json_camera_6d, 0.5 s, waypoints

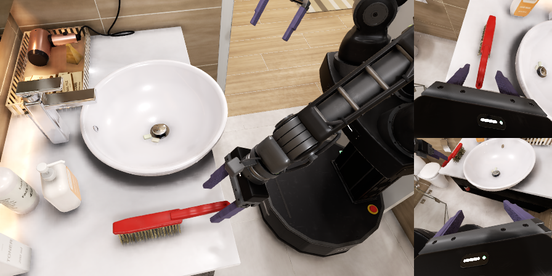R 191 -333 860, -46 83 32, -71 -55 44, 110. L 14 145 651, -54 56 63, -20 -81 55, 72. Camera 1535, 2 -56 -82
{"right": {"position": [0.191, -0.333, 0.860], "rotation": [-0.538, 0.025, -0.843, -0.709, -0.555, 0.436], "gripper": 0.110}, "left": {"position": [0.014, 0.145, 0.651], "rotation": [-0.819, -0.169, -0.549, -0.200, -0.812, 0.548], "gripper": 0.072}}

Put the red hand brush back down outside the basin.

{"right": {"position": [0.191, -0.333, 0.861], "rotation": [-0.537, 0.023, -0.844, -0.708, -0.556, 0.435], "gripper": 0.110}, "left": {"position": [0.039, 0.114, 0.614], "rotation": [-0.818, -0.172, -0.549, -0.198, -0.811, 0.550], "gripper": 0.072}}
